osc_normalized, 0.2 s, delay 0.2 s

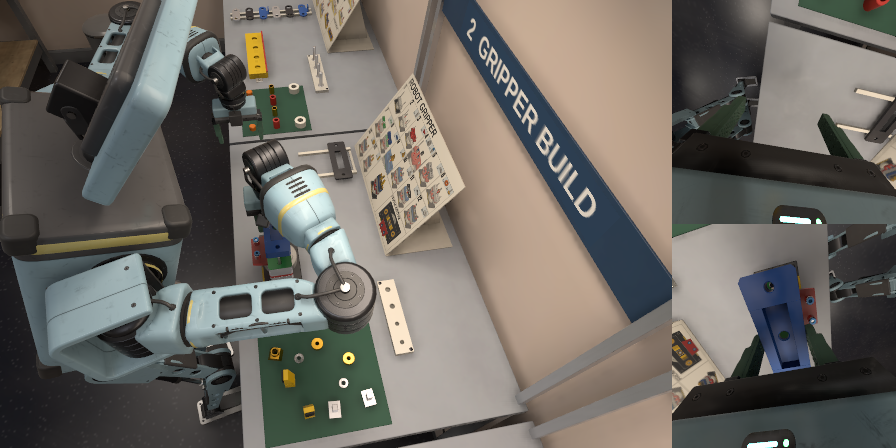R 338 -54 172, -1 0 -100, -97 25 1, 56. L 358 304 129, 0 0 -100, 97 -25 0, 102. Base. Camera 217 -607 971, 26 51 -82, 91 -41 3

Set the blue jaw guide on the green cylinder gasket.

[-0.002, -0.001, -0.038, 0.003, -0.003, -0.003, 0.17, 0.000, 0.000, 0.000, 0.000, 0.000, 0.000, -0.85, 0.000, 0.000, 0.000]
